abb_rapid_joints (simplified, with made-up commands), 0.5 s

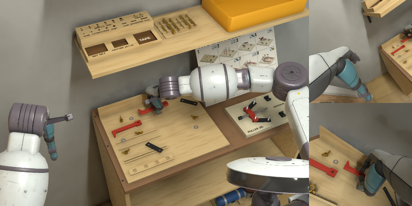R joints 137 24 -102 92 64 -70 75, 864 34 36, -1 -1 -100, 100 0 -1, 1, tips 24 42 133, 27 72 135, 9 55 81. L joints 142 80 -68 106 87 -93 26, 643 495 317, 0 0 -100, -100 0 0, 119, tips 22 14 152, 30 -130 154, 6 -130 154. Torso joints 285. Base. Camera -136 444 1195, 64 -26 -72, -40 -92 -2
T_ROB_R: MoveAbsJ [137.2,23.9,-102.2,92.2,64.3,-70.2,75.4], v10, fine, tool0;
T_ROB_R: g_MoveTo 1.2;
T_ROB_R: Set_thumb [23.8,41.6,132.9];
T_ROB_R: Set_index [27.1,71.7,135.3];
T_ROB_R: Set_middle [8.6,54.7,80.5];
T_ROB_L: MoveAbsJ [142.2,79.6,-68.1,106.2,87.0,-92.5,25.9], v10, fine, tool0;
T_ROB_L: g_MoveTo 119.0;
T_ROB_L: Set_thumb [21.5,13.6,151.9];
T_ROB_L: Set_index [29.9,-129.6,153.6];
T_ROB_L: Set_middle [5.8,-130.2,154.5];
Set_torso [285.2];
Set_base [0.0,0.0,0.0];

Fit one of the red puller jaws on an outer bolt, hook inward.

T_ROB_R: MoveAbsJ [139.8,23.9,-102.4,93.3,65.9,-72.3,77.4], v30, fine, tool0;
T_ROB_R: g_MoveTo 0.0;
T_ROB_R: Set_thumb [25.3,49.0,129.5];
T_ROB_R: Set_index [28.7,63.4,131.2];
T_ROB_R: Set_middle [8.6,55.1,79.4];
T_ROB_L: MoveAbsJ [145.9,79.6,-71.2,105.9,87.6,-92.6,25.8], v30, fine, tool0;
Set_torso [278.9];
Set_base [0.0,0.1,0.0];
